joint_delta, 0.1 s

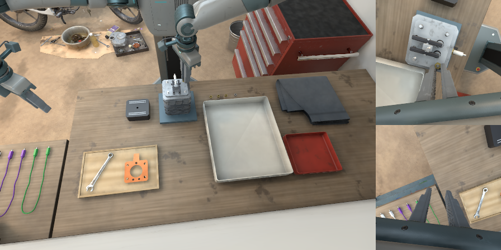R joints 124 67 -113 94 -77 98 -124, 558 -511 227, 0 0 -100, 52 85 0, 33. L joints 123 18 -109 120 -65 69 25, 449 24 186, 0 0 -100, -92 -40 0, 12. Torso joints 670. Base. Camera 973 -44 813, -43 7 -90, 12 99 2

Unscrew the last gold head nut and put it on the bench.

R500499500499500500499500 L552476445504533441854488 B500500500
